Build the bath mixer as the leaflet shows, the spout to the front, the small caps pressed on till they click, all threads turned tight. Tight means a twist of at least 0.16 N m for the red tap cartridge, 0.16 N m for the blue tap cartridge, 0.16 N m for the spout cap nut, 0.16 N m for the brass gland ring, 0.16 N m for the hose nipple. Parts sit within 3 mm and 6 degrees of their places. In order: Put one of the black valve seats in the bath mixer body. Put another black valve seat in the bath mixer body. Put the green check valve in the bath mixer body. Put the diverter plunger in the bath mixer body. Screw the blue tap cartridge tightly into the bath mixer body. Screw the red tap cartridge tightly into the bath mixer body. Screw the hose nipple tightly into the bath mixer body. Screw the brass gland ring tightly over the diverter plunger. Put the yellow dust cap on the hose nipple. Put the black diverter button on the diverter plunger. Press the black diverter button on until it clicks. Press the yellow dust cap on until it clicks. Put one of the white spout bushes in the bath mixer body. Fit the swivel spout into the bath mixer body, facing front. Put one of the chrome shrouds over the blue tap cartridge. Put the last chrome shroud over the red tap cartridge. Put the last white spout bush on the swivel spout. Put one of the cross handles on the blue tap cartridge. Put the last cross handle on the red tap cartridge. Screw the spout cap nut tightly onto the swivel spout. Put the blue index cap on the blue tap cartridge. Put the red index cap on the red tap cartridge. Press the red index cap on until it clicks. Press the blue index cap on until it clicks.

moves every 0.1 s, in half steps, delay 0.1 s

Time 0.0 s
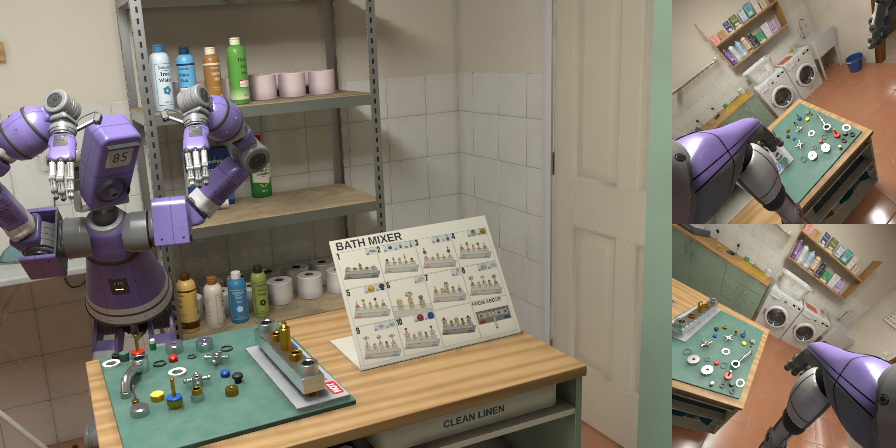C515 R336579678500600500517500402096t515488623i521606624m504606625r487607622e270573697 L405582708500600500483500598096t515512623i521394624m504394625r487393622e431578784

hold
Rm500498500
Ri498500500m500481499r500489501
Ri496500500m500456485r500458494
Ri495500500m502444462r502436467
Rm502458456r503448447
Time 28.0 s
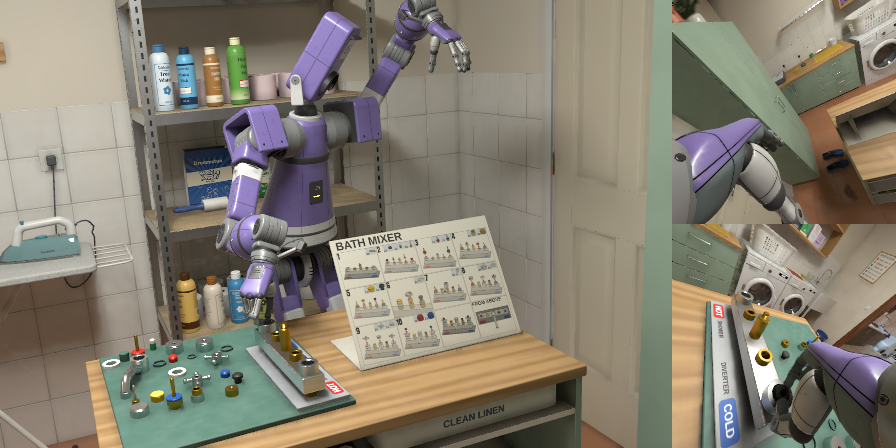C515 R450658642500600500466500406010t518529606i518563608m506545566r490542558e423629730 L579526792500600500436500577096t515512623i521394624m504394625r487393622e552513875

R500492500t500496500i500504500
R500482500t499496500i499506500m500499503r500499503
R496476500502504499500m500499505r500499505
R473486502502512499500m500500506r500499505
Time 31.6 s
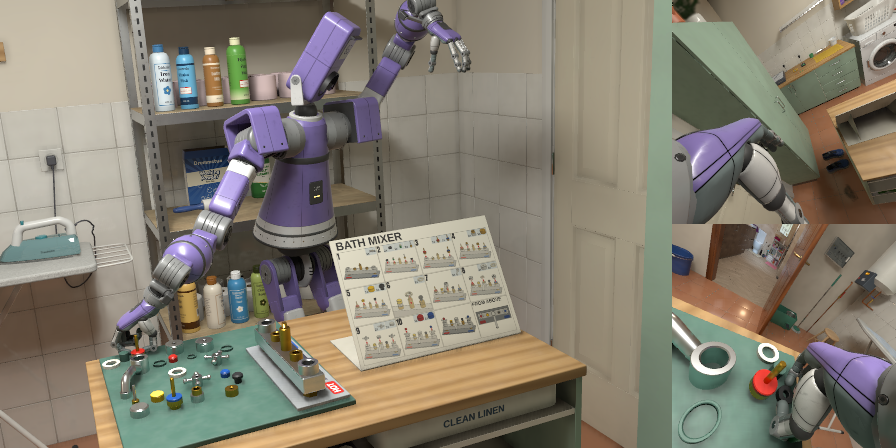C515 R371677651500600500400500491012t517528606i518566608m506544574r490540566e408622728 L579526792500600500436500577096t515512623i521394624m504394625r487393622e552513875

Rt500501500i501494500
Rt499499499i500498498
Rt500502498i501497497m500500498r500500498
Rt500505498i500496497m500500497r500500497
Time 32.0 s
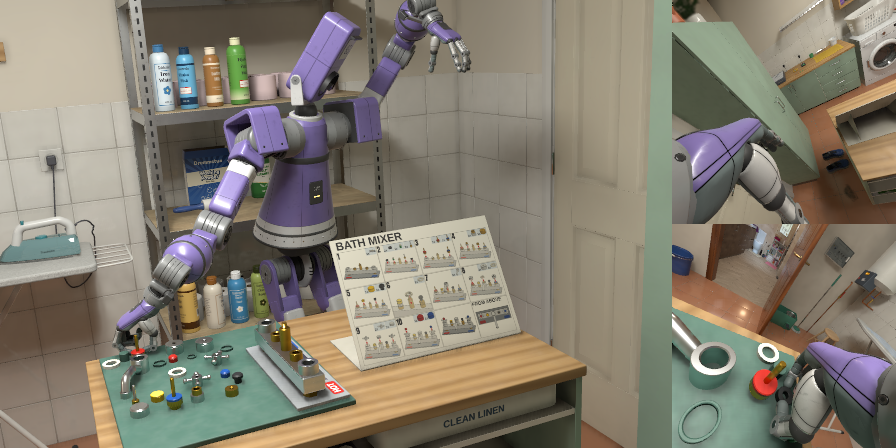C515 R371677651500600500400500491011t517527606i518562608m506544574r490540566e408622728 L579526792500600500436500577096t515512623i521394624m504394625r487393622e552513875

Ri501496498m500500497
Rt500506498i501494498m500500497r500500497
Rm500500497r500500497
Ri501493497m500500497
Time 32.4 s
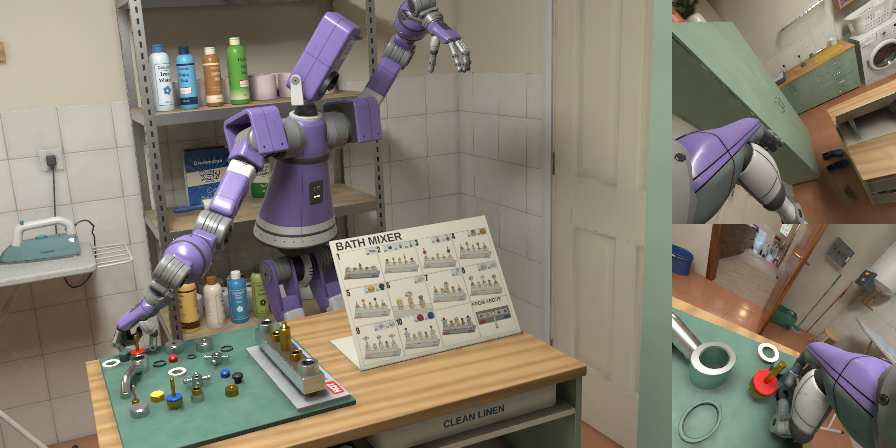C515 R371677651500600500400500491009t517529606i518563608m506544570r490540562e408622728 L580526792500600500436500577096t515512623i521394624m504394625r487393622e552513875

R500500500m500500497r500501497
R500494500
R500488500m500500497r500501497
R500472500
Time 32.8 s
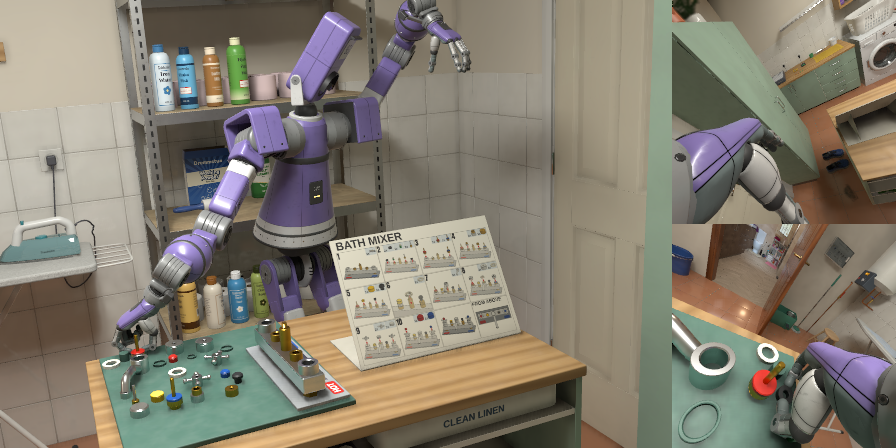C515 R371677651500600500400500491009t517529607i518563608m506544567r490541559e408622728 L579526792500600500436500577096t515512623i521394624m504394625r487393622e552513875

R500454500501500502500m500500497r500501498
R501434502
R507424500500496500500
R531430497500486500500m500501499r500501499
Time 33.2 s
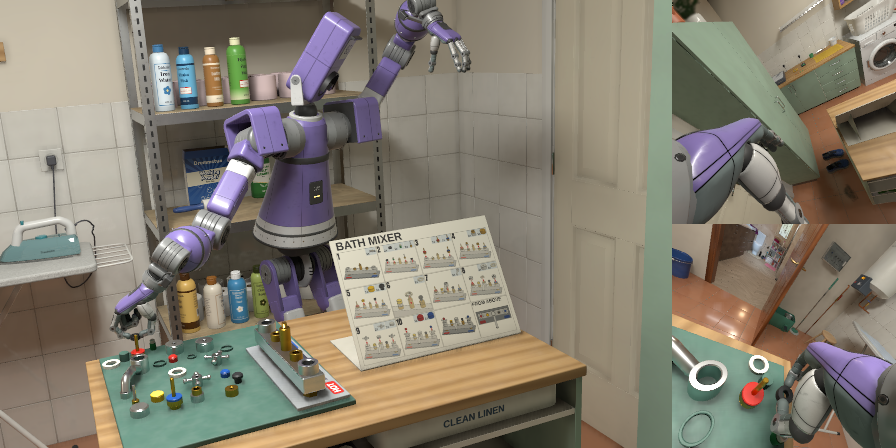C515 R371665651500600500400500490009t517529607i518563608m506544564r490542556e407622728 L579526792500600500436500577096t515512623i521394624m504394625r487393622e552513875

R558440495500474500500
R574456494500468500500
R577464492502464499500
R577472492502464499500
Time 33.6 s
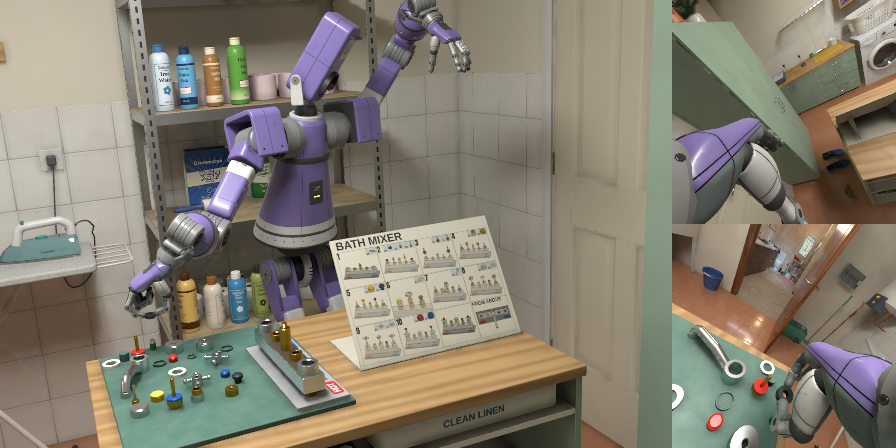C515 R384653650499600500404499471010t517529607i518563608m506545563r490543556e407624731 L580526792500600500436500577096t515512623i521394624m504394625r487393622e552513875

R578472494500466500500e504504502
R576472493500466500500
R576470493502466499500
R576472493502466499500
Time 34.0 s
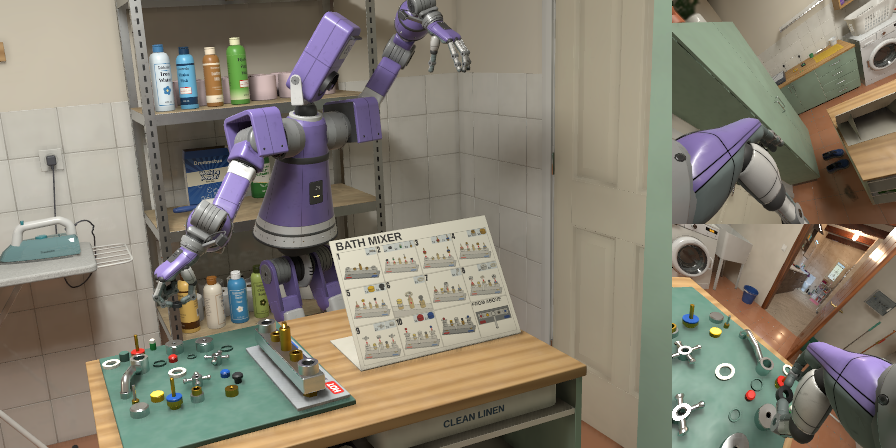C515 R401647648499600500416499446010t518529607i518563608m506545563r490543556e408625731 L579526792500600500436500577096t515512623i521394624m504394625r487393622e552513875

R570474492499468498500
R555480494499474498500
R543482497499480498500
R529488498502488499500
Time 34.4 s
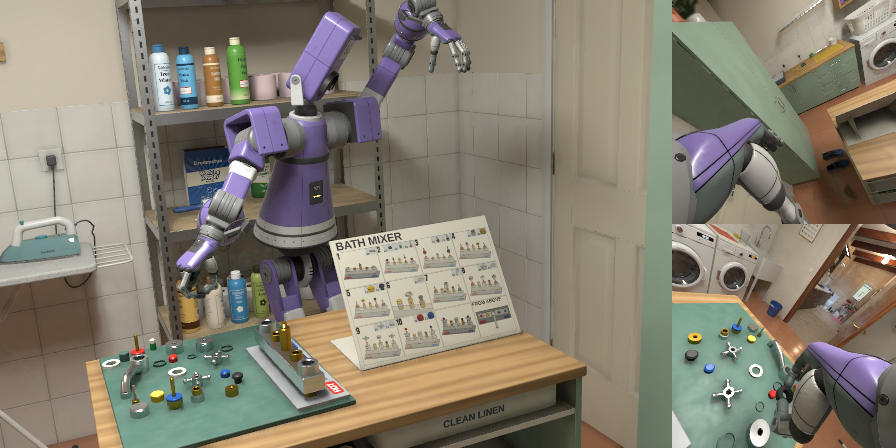C515 R415641647499600500429499429010t518529607i518563608m506545563r490543556e411625730 L579526792500600500436500577096t515512623i521394624m504394625r487393622e552513875

R518494498502492499500
hold
R502498499
hold
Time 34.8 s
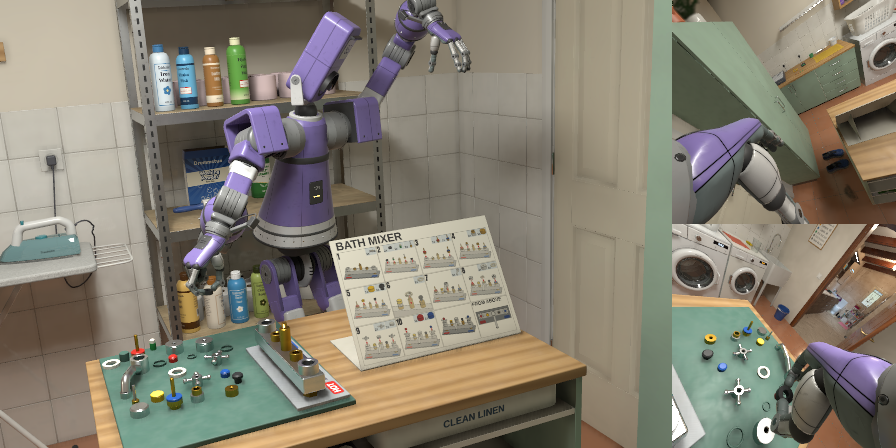C515 R418640646499600500433500426010t518529607i518563608m506545563r490543556e412624729 L579526792500600500436500577096t515512623i521394624m504394625r487393622e552513875

R500500500
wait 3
B500498501
B500496502
B499493503
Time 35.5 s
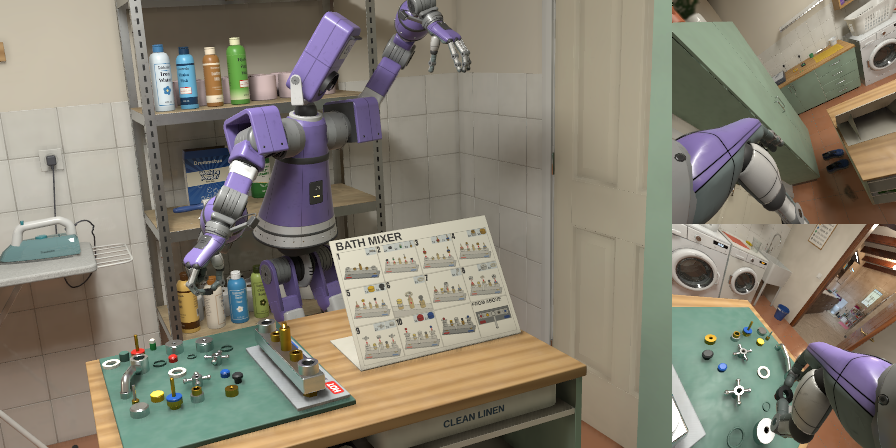C515 R418640646500600500433500426010t518529607i518563608m506545563r490543556e411624729 L579526792500600500436500577096t515512623i521394624m504394625r487393622e551513875

B499490504
B499486505
B498484506
B498481508
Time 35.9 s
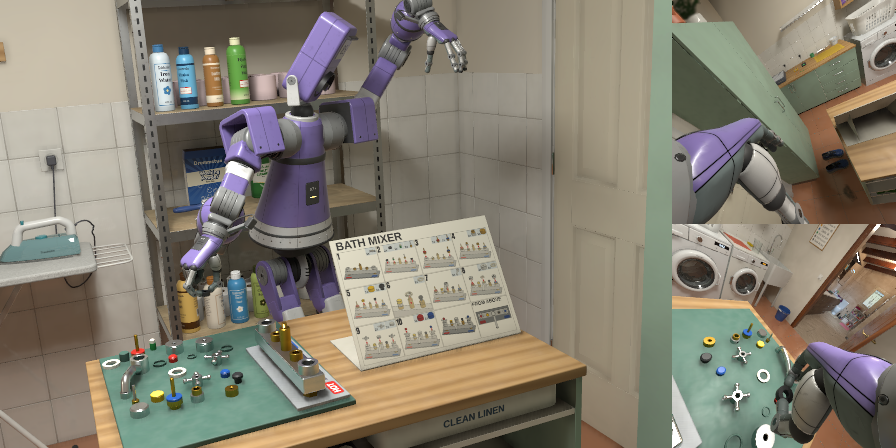C515 R417640643500600500434500425010t518529607i518563608m506545563r490543556e409624725 L576526791500600500435500576096t515512623i521394624m504394625r487393622e547513874

B498478509
R500500500 B498475510
B498473511
B497472512
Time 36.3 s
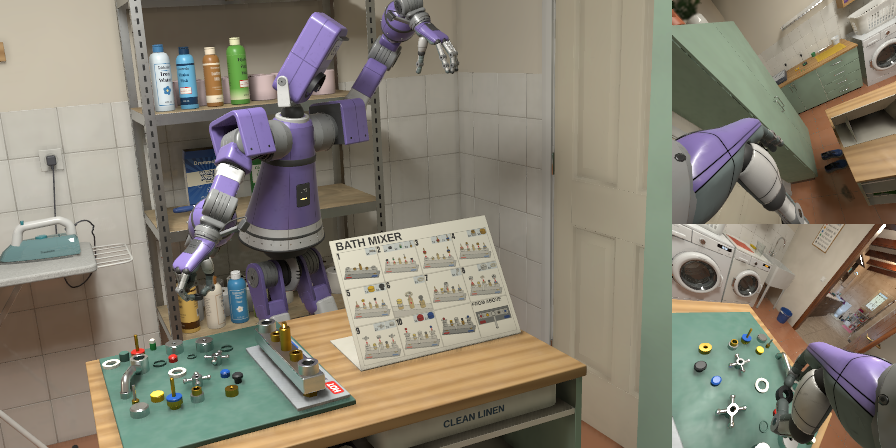C515 R413640636500600500436500423010t518529607i518563608m506545563r490543556e404624719 L569526788500600500433500574096t515512623i521394624m504394625r487393622e538513871

B497470512
B497468513
B497466514
B497464515
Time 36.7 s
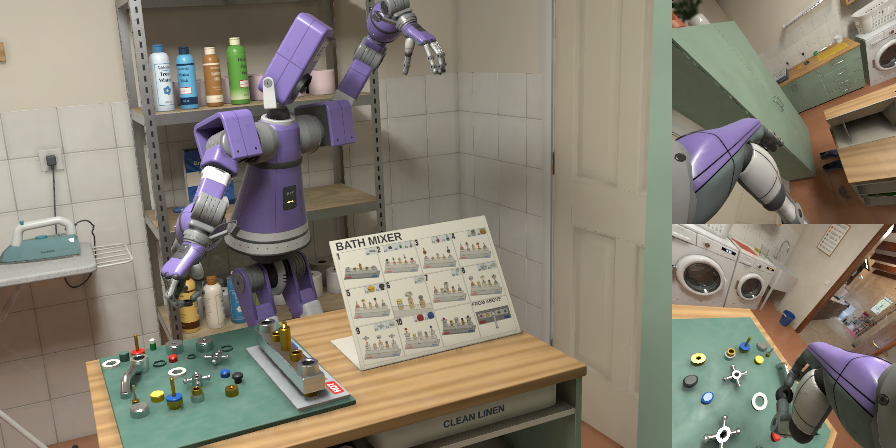C515 R409640627500600500439500421010t518529607i518563608m506545563r490543556e396624709 L559526785500600500430500572096t515512623i521394624m504394625r487393622e525513866

B497463515
B497463515
B497463515
B497461516
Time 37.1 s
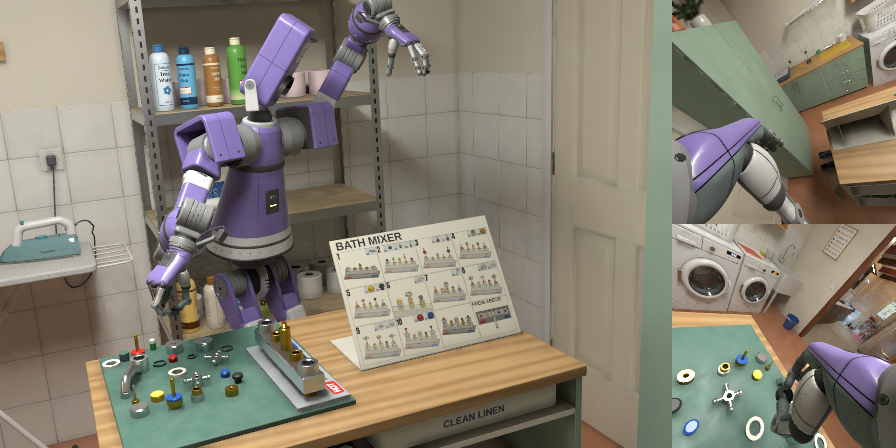C515 R405640615500600500443500418010t518529607i518563608m506545563r490543556e388624696 L547526779500600500427500568096t515512623i521394624m504394625r487393622e509513859

B497460516
B497461516
B497462516
B496462516
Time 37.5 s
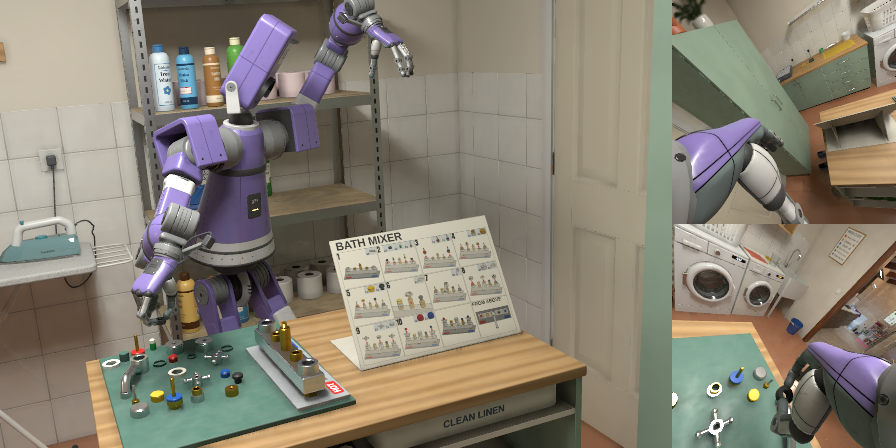C515 R400640601500600500447500415010t518529607i518563608m506545563r490543556e380624682 L534526772500600500424500565096t515512623i521394624m504394625r487393622e493513850

B496463515
B497464515
B497464515
B497466514
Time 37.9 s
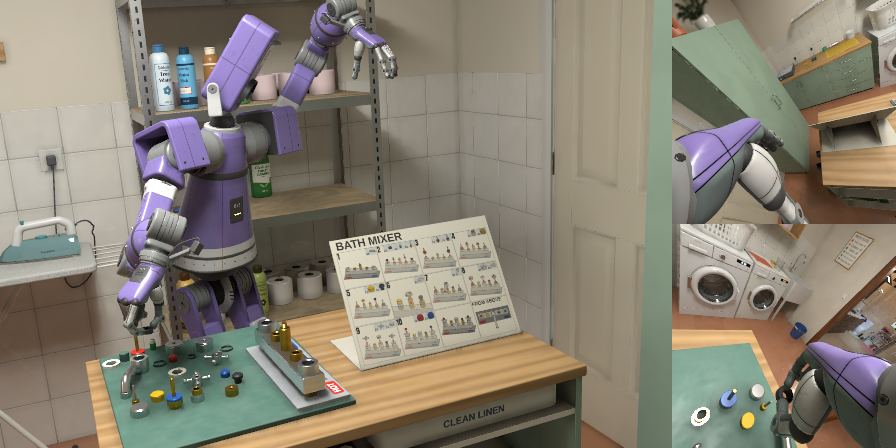C515 R397640589500600500451500413010t518529607i518563608m506545563r490543556e373624668 L523526766500600500421500561096t515512623i521394624m504394625r487393622e477513842

B497468513
B498469512
B498471512
B498474511
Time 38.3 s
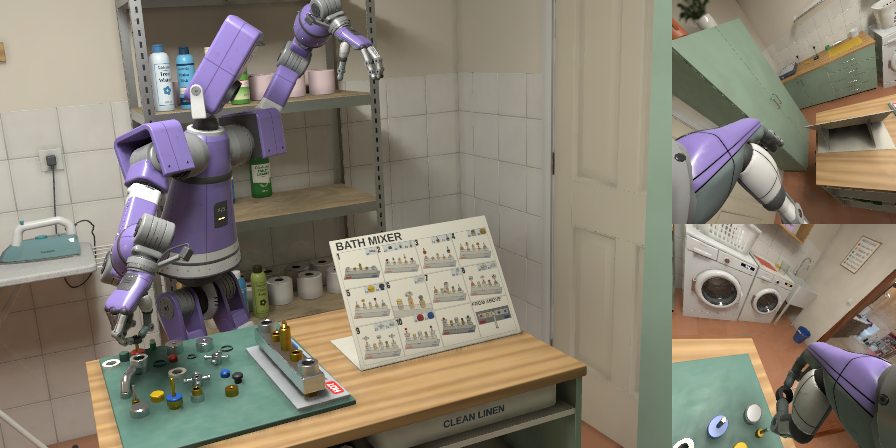C515 R395640578500600500454500411010t518529607i518563608m506545563r490543556e367624656 L513526760500600500418500558096t515512623i521394624m504394625r487393622e464513834

B498476510
B498479508
B498481508
B498484507
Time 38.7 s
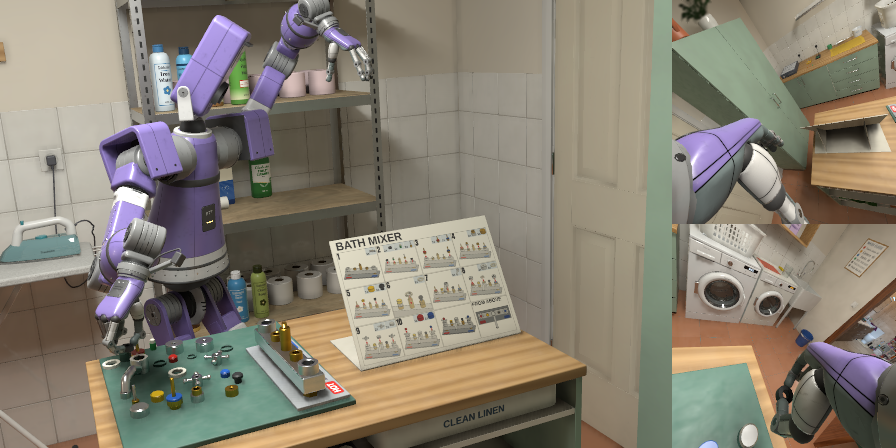C515 R393640569500600500457500410010t518529607i518563608m506545563r490543556e363624646 L506526755500600500417500555096t515512623i521394624m504394625r487393622e455513827

B498487505
B499490504
B500492503
B500495502
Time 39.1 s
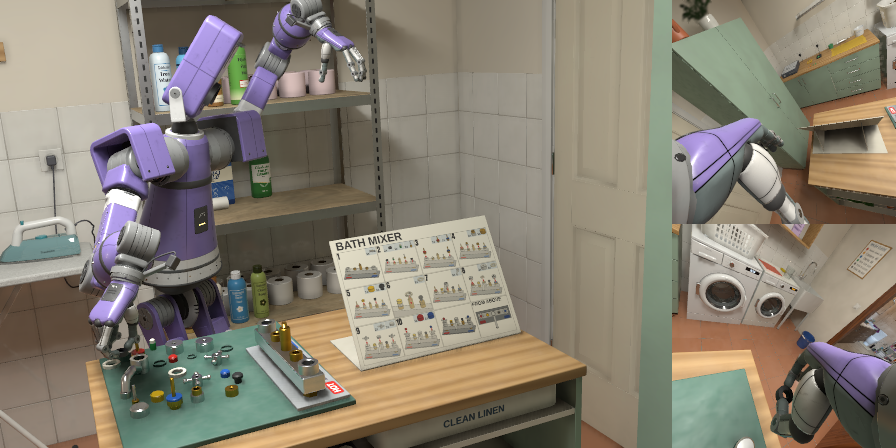C515 R392640564500600500459500409010t518529607i518563608m506545563r490543556e361624641 L501526752500600500416500554096t515512623i521394624m504394625r487393622e450513824

hold
hold
hold
hold
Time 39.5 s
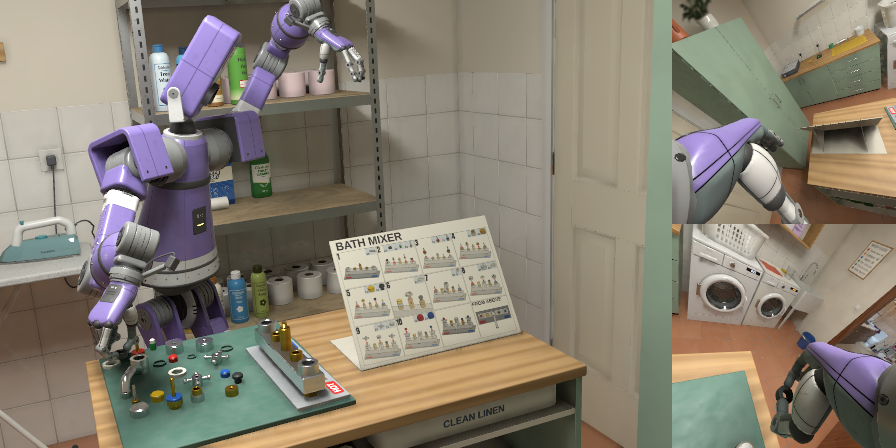C515 R392640563500600500459500409010t518529607i518563608m506545563r490543556e361624640 L501526751500600500416500553096t515512623i521394624m504394625r487393622e449513823

hold
hold
hold
hold
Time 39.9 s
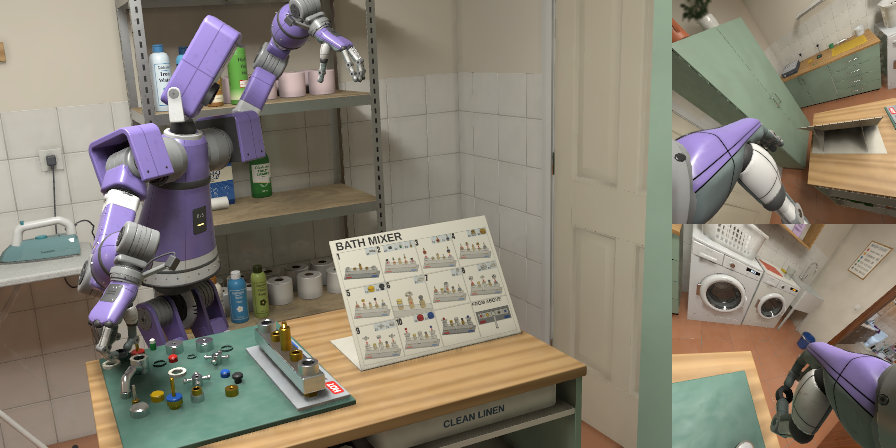C515 R392640563500600500459500409010t518529607i518563608m506545563r490543556e361624640 L501526751500600500416500553096t515512623i521394624m504394625r487393622e449513823

R514502503500494500500
R530506507500486500500
R547508511500478500500
R561510514500472500500
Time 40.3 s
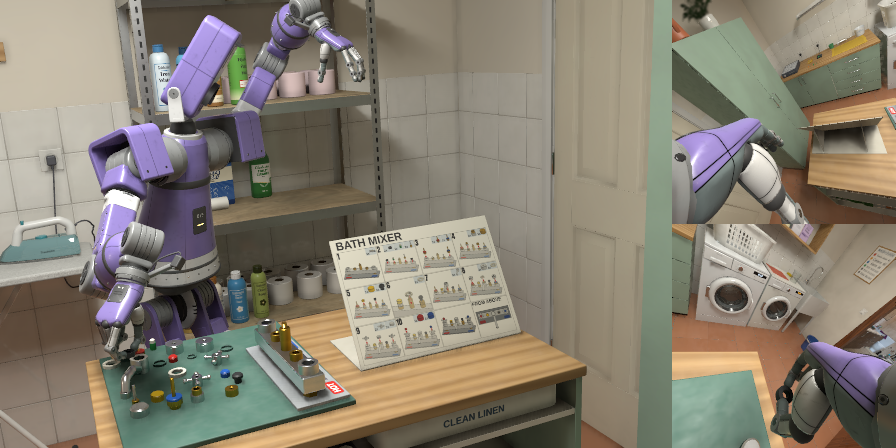C515 R397641565500600500466500406010t518529607i518563608m506545563r490543556e361625640 L501526752500600500416500553096t515512623i521394624m504394625r487393622e449513823

R572512517500468500500
R577514518499464498500
R578514520501464497500
R578514520502464499500
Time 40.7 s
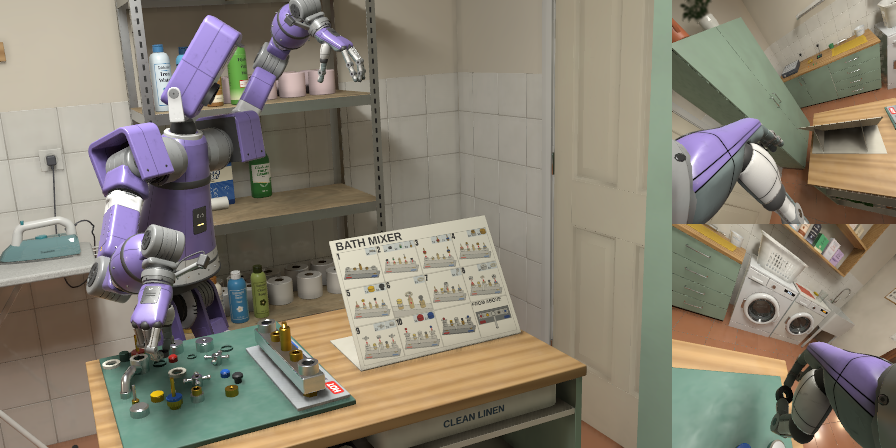C515 R413644568500600500491500400010t518529607i518563608m506545563r490543556e365626641 L501526752500600500415500553096t515512623i521394624m504394625r487393622e449513823

R580516519500462500500
R580514519499462498500
R581514521499464498500
R580514519500464500500
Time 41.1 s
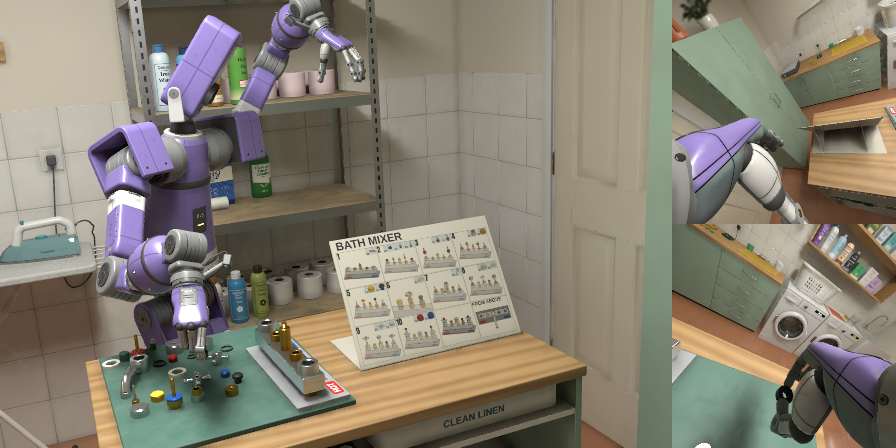C515 R431647572500600500519500402010t518529607i518563608m506545563r490543556e371626641 L501526752500600500415500553096t515512623i521394624m504394625r487393622e449513823

R580514519500462500500
R581516521502462499500
R578516520502464499500
R580514519499464498500
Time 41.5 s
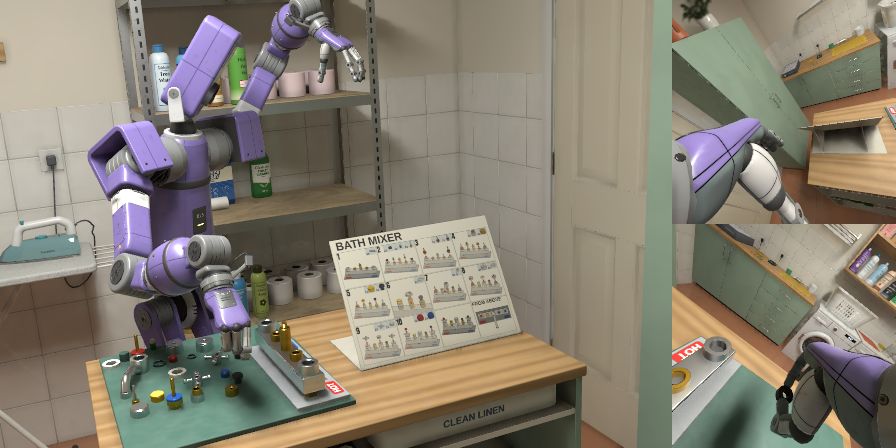C515 R449650577499600501546501411010t518529607i518563608m506545563r490543556e379625641 L501526752500600500415500553096t515512623i521394624m504394625r487393622e449513823

R580514519499464498500
R578514520500464500500
R577512518502464499500
R572512517501466497500
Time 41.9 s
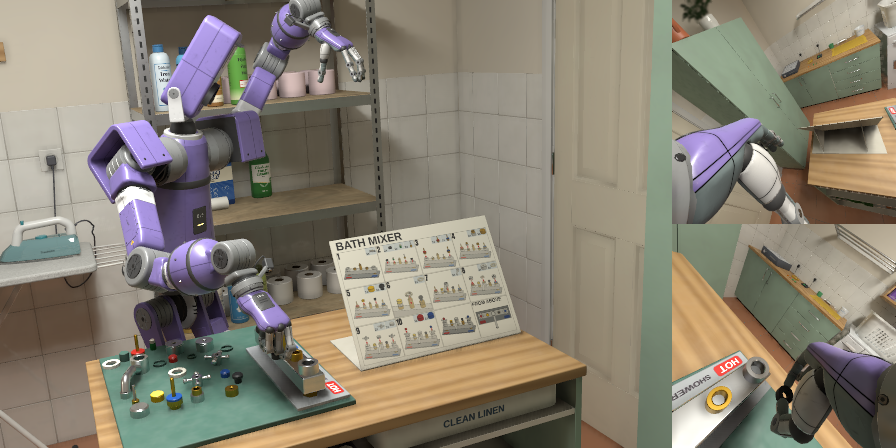C515 R466653581499600500569501427010t518529607i518563608m506545563r490543556e389621641 L501526752500600500415500553096t515512623i521394624m504394625r487393622e449513823

R555510513499474498500t500505496i501493498
R541508510499480498500
R526504508500488500500
R514502503500494500500
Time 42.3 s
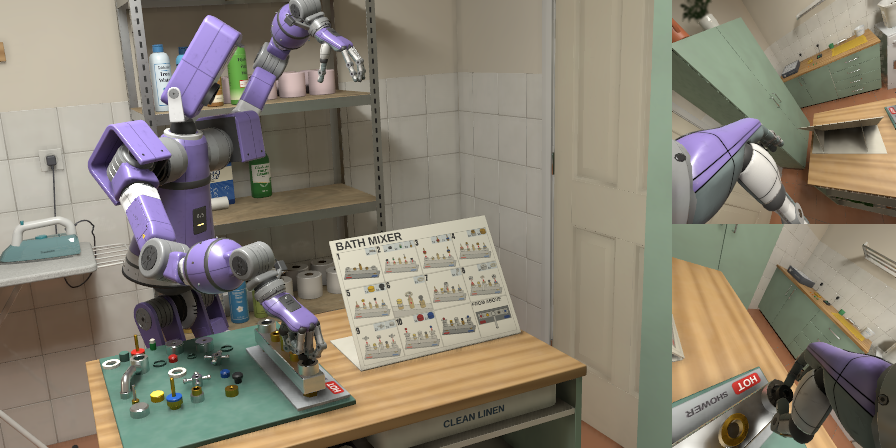C515 R477655583500600500581500441009t518530606i517564609m506545563r490543556e398617640 L501526752500600500415500553096t515512623i521394624m504394625r487393622e449513823

R507500500
hold
R500500500
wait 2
R499504498
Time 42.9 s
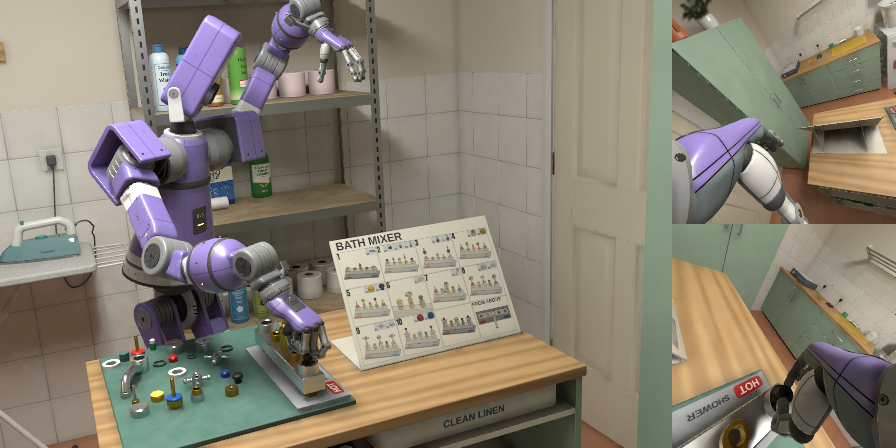C515 R479655584500600500582500443009t518530606i517564609m506545563r490543556e399616641 L501526752500600500416500553096t515512623i521394624m504394625r487393622e449513823

R498510497
R498512497
R499512498
hold
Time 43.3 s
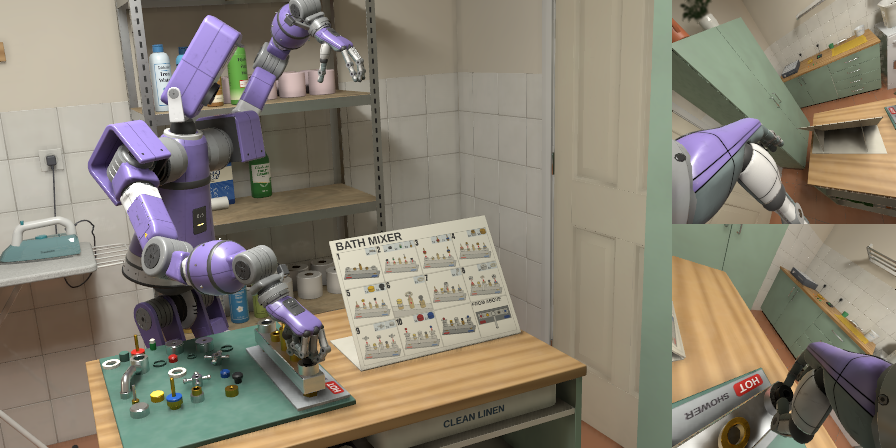C515 R478657583500600500582500443009t518530606i517564609m506545563r490543556e399616641 L501526752500600500416500553096t515512623i521394624m504394625r487393622e449513823

R500504500499500498500
hold
hold
R500502500501498502500t500503498i501494497
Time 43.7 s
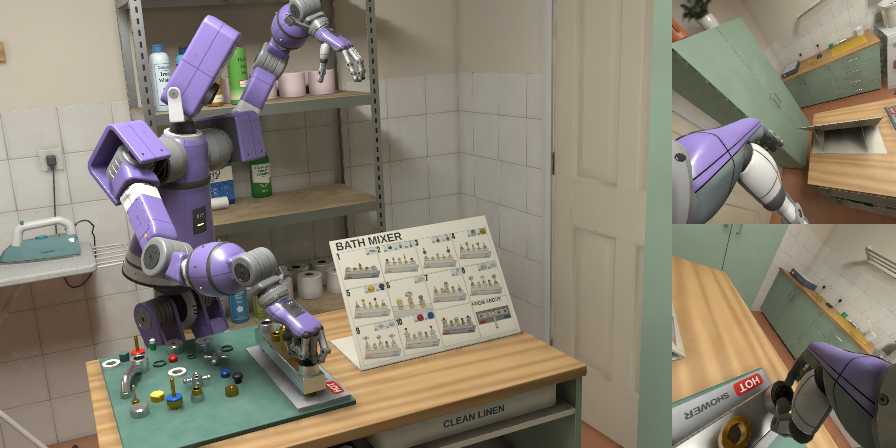C515 R478658583501600500582499443009t518530606i517564609m506545563r490543556e399616641 L501526752500600500415500553096t515512623i521394624m504394625r487393622e449513823

Rt500501499i500498499
Rt500499500i500501500
R498500501t500498500
R500496500t500498500i500502501
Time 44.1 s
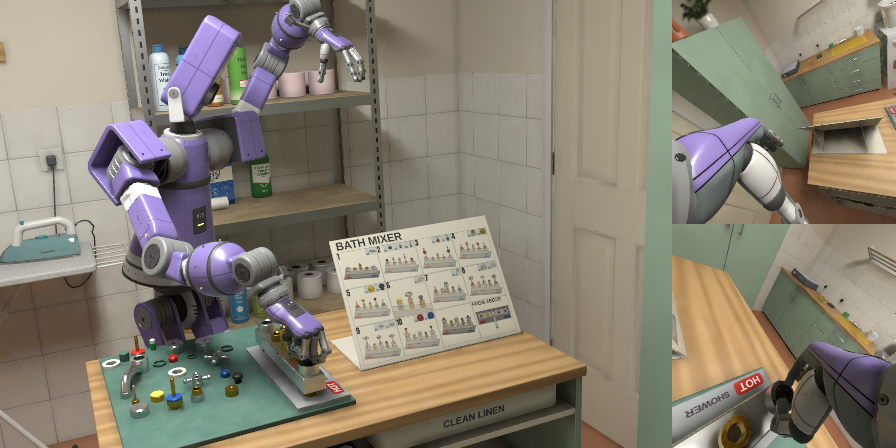C515 R478658583500600500582500443010t518529606i517564608m506545563r490543556e399616641 L501526752500600500416500553096t515512623i521394624m504394625r487393622e449513823

R500492500t500497500i500503500
R500482500500502500500t499494500i499507499m500500502r500499502
R496474500501500502500t499496500i499505499m500499506r500499505
R477470512500494500500r500497506
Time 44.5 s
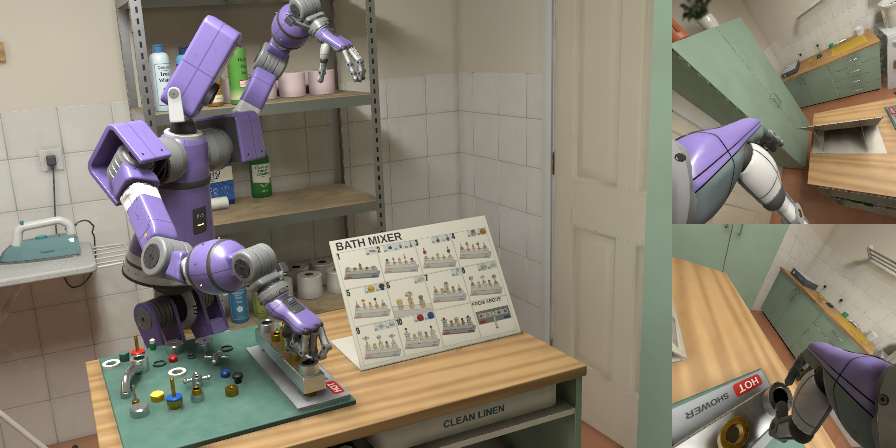C515 R478655583500600500582500443018t517524606i517570608m506545564r490542557e399616640 L501526752500600500416500553096t515512623i521394624m504394625r487393622e449513823

R456470527500490500500m500500506r500498506
R434464541500484500500m500500506r500499505
R422456548500480500500r500500504
R415454552503478501500
